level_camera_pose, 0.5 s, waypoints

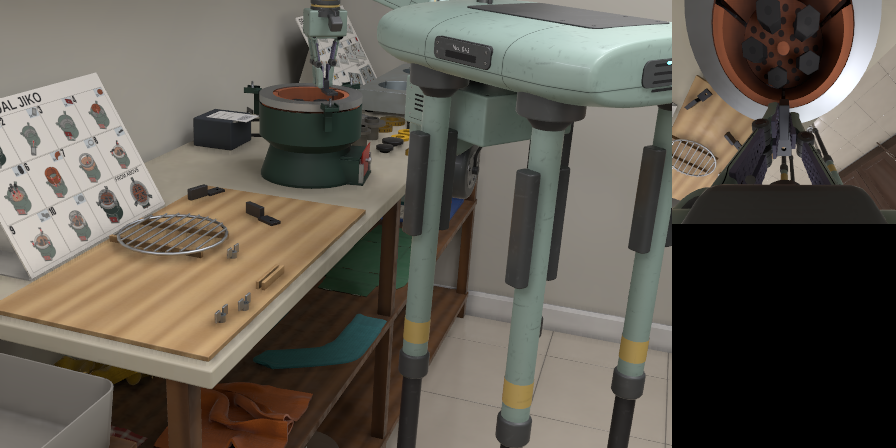R -15 362 1888, 0 100 -1, 95 0 31, 11. Base. Camera 606, 1 35 94, 100 -3 0
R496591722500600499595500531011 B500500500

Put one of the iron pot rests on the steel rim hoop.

R496593722500600500595500531000
